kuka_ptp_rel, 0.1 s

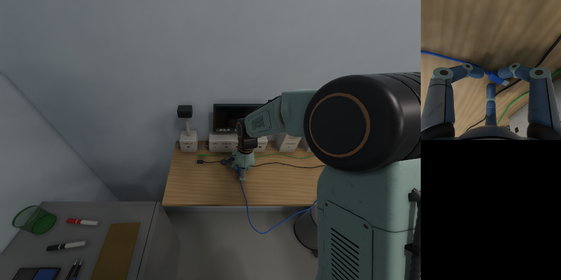R joints -10 22 106 -2 44 17, 451 78 8, -1 -1 -100, 100 -10 -1, 29, tips 0 -22 133, 20 11 132, -19 11 132. Torso joints 268. Base. Head 0 44. Camera 55 210 591, 72 0 -70, 0 -100 0

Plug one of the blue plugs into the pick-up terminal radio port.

PTP_REL {A1 0.02, A2 0.10, A3 0.04, A4 0.00, A5 -0.14, A6 -0.01}
GRIP(28.8)
